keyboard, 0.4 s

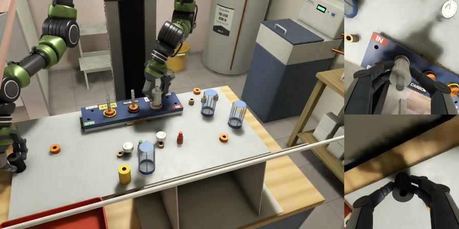R -445 673 520, 0 100 0, -1 0 100, 28, tips 0 -22 145, 12 24 147, -12 23 147. L -29 625 820, 3 100 -1, -73 1 -68, 29, tips 0 23 145, 12 -23 147, -12 -23 146. Base. Camera 722, 3 66 75, 100 -5 0

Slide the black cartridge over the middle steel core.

R> d1 r5 x14 L> a1 r1 x14 thumb 0 8 2 index 0 -7 2 middle 0 -6 2
